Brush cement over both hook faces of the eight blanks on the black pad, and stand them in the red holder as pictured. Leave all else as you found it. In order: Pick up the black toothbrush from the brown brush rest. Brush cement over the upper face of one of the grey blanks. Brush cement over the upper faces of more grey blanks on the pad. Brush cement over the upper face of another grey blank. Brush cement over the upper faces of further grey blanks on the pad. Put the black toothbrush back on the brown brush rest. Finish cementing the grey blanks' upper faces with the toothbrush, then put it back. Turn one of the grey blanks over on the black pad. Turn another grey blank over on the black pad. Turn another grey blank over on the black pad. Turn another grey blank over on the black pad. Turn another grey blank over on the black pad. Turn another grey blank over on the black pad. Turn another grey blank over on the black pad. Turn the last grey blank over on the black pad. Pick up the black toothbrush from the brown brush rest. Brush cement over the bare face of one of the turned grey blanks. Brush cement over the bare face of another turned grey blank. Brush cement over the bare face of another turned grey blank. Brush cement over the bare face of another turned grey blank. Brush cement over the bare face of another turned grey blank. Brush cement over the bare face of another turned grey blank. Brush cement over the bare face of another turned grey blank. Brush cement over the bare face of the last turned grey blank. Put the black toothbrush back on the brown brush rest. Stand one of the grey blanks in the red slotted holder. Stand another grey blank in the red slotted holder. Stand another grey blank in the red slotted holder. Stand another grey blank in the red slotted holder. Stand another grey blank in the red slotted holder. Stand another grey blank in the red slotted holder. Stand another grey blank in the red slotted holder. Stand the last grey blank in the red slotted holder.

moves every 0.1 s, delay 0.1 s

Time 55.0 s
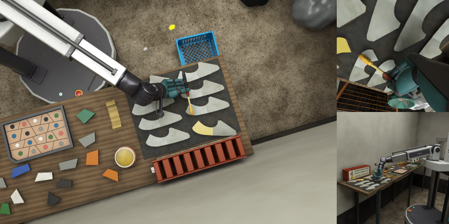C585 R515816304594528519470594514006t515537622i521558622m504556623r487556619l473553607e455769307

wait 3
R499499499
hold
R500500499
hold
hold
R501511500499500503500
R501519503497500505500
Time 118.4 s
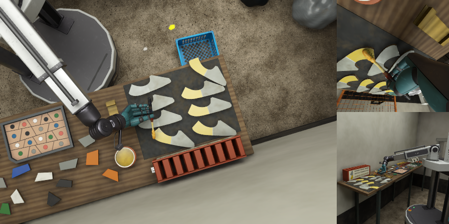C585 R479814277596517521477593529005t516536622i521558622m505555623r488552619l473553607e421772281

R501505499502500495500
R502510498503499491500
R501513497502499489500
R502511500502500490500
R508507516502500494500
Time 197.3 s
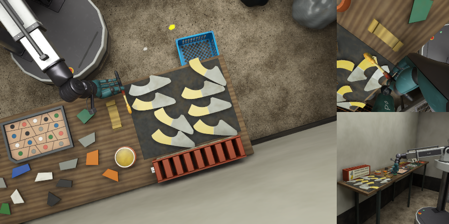C585 R449811306589538527463593493006t515537622i521561622m504556623r488556619l472556607e399761318

R503511534
R502509522
R501505510
R501502503
hold
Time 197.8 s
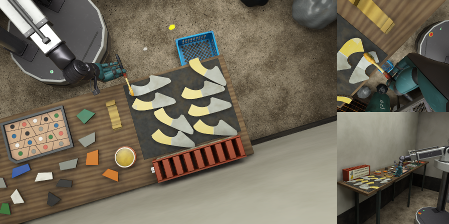C585 R450815323588537530463593492006t515537622i521561622m504556623r488556619l472556607e399765332

Rt498513494
R500502499
R501511498500499501500
R501519500499498501500
R498515516499499501500
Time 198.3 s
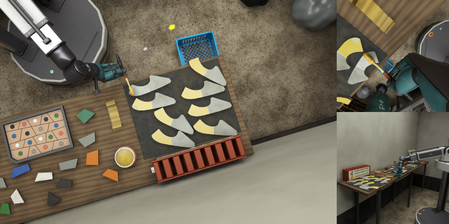C585 R450817322587538531463592492006t515537622i521561622m504556623r488556619l472556607e400766331

R499505529
R514500514
R533500492
R546501493
R543501505
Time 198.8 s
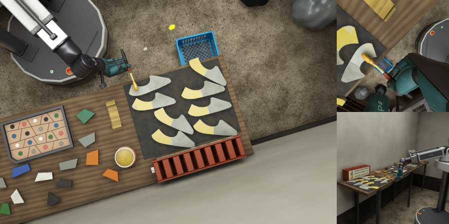C585 R456821328587539531462592491006t514537622i521560622m504556623r488556619l472556607e405769335

R510500496
R474499480
R453499479
R451500489
R473500512
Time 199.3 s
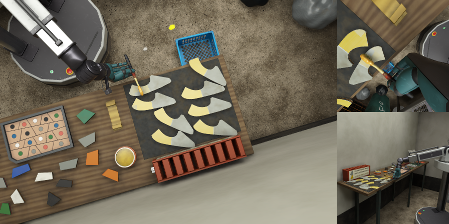C585 R455821323587539531462592491006t514537622i521560622m504556623r488556619l472556607e405769331

R501500529
R528501520
R545501500
R547501491
R535500490
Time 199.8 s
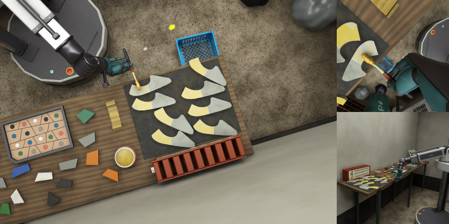C585 R462821328587539531462592491006t514537622i521560622m504556623r488556619l472556607e413769335

R500500487
R467500484t501514495i500498500m501490495
R455499488
R460499495
R476501499
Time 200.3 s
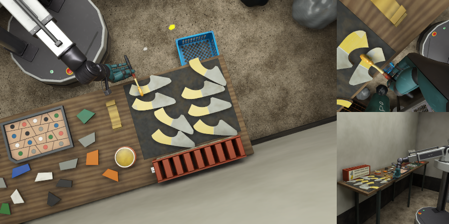C585 R456821323587539531462592491006t515537622i521560622m505556623r488556619l472556607e405769331

hold
hold
R501500499
R500500502
R499500517
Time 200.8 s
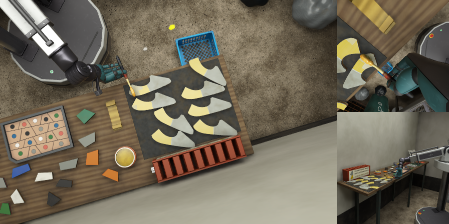C585 R449821322587539531462592491006t515537622i521560622m505556623r488556619l472556607e400769331

R503500529501500500500
R523500518
R543501498
R549501489
R538501488
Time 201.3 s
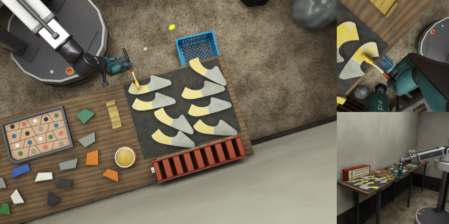C585 R459821330587539531462592491006t515537622i521560622m505556623r488556619l472556607e407769337

R502500486
R466499485
R448499488
R452500495
R476501514
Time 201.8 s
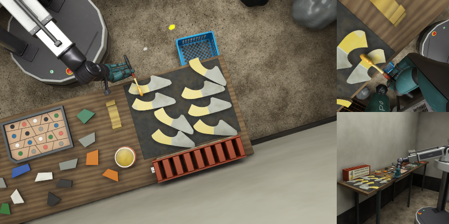C585 R452821322587538531462592491006t515537622i521560622m505556623r488556619l472556607e400769331

R503501529
R529501519
R545500500
R544500492
R530501493
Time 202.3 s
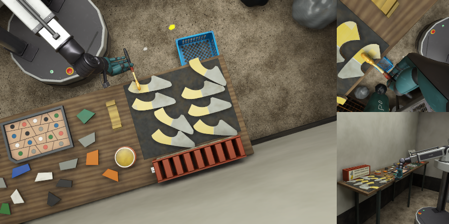C585 R459821329587539531462592491006t515537622i521560622m505556623r488556619l472556607e408769336

R497500489
R465500484
R451500486
R453498491
R466487494
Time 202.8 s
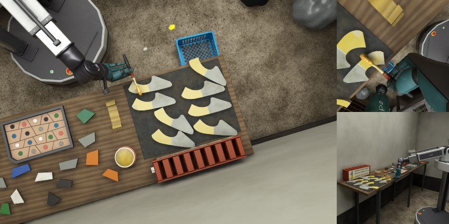C585 R454821323587538531462592491006t515537622i521560622m505556623r488556619l472556607e403769331

R479476491
R484475478i500496499
R485481466
R489487467
R493492476
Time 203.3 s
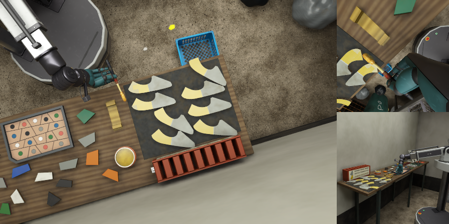C585 R440811314587539531462592491006t515538622i521561622m505556623r488556619l472556607e392761324

R497496487
hold
hold
hold
hold
R502500491500501500500
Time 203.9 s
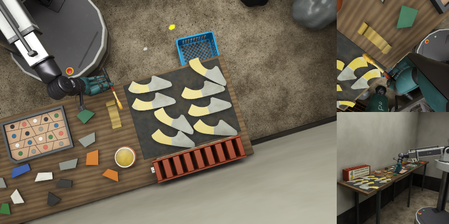C585 R438809307587539532462592491006t515538622i521561622m505556623r488556619l472556607e391759318

R505500480500503500500
R507499468500505500500
R509499460500506500500
R510498455500507500500
R510498454500507500500
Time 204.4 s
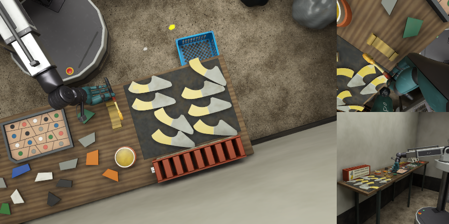C585 R441808292589539525462592494006t515538622i521561622m505556623r488556619l472556607e394759304

R510498454500507500500
R510499454500507500500
R510499454500508500500
R510499455500508500500
R508506461500506500500
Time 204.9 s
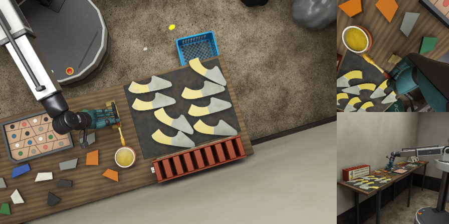C585 R446807266591538513461592500006t515538622i521561622m505556623r488556619l472556607e400759283

R507514470499504500500
R504517482
R502516491500501501500
R501511497
R500504500500501500500
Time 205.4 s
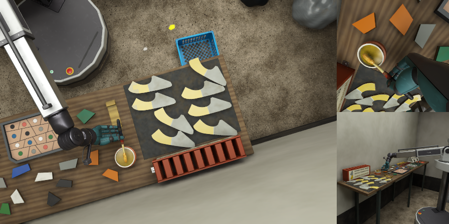C585 R449814255592539509461592502006t515538622i521561622m505556623r488556619l472556607e402765275

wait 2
R501500500
Rt500513495m500491496
hold
R501500500
hold
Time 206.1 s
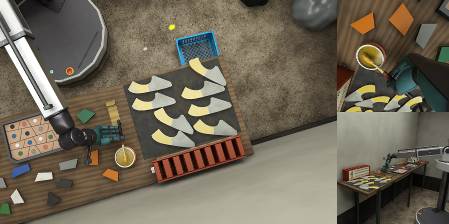C585 R449815255592539508461592502006t515538622i521561622m505556623r488556619l472556607e402766276

hold
R501489503
R500480508500499500500
R500482523500497500500
R500489538500495500500
R500496547500494500500
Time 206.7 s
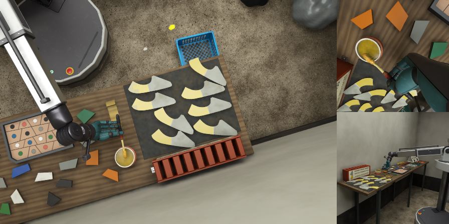C585 R448808262592539511461592501006t516538622i521561622m505556623r488556619l472556607e401760280

R500501550500494500500
R501503551500494500500
R500503551500493500500
R500503551500493500500
R500503551500493500500
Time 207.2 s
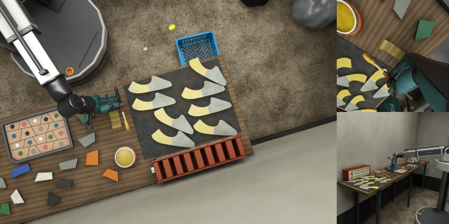C585 R448809290590539521461592496006t516538622i521561622m505556623r488556619l472556607e400760303

R501503550500493500500
R500504550500493500500
R501508550501495500500
R502511546501496500500
R502511535
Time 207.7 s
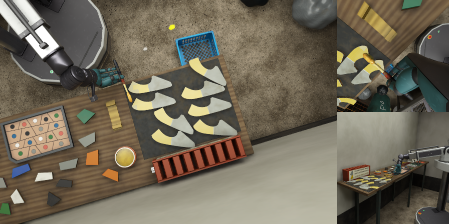C585 R448812318587539530462592492006t516538622i521561622m505556623r488556619l472556607e399761326

R501509524
R501505512
hold
hold
hold
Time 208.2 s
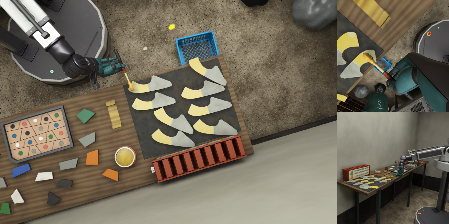C585 R449815327587539531462592491006t516538622i521561622m505556623r488556619l472556607e399764336

hold
hold
R500501499
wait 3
R500506499499501500500
R500512500
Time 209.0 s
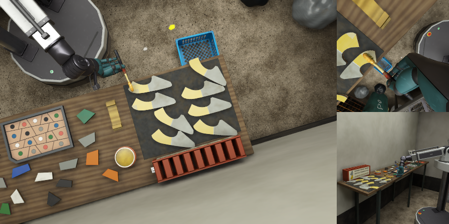C585 R449815327587539532462592491006t516538622i521561622m505556623r488556619l472556607e399764335

R500515500499501500500
R500514503499501500500
R501508515
R505502525499500500500
R515499511
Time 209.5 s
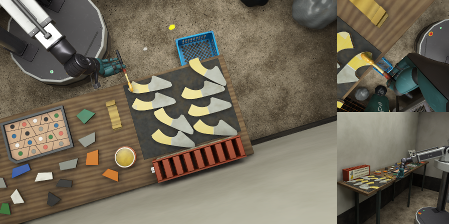C585 R448822330587539529462592490006t515538622i521560622m505556623r488556619l472556607e398769339

R522500489
R516501475
R501500473
R482500486
R471500503
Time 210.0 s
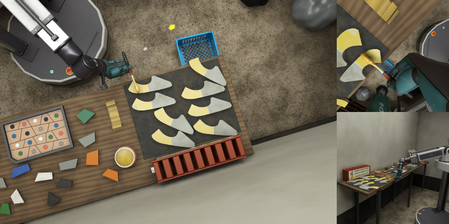C585 R453821324587539529462592489006t515538622i521560622m505556623r488556619l472556607e401769334

R484500523
R505500531
R521500514
R525501490
R516501475
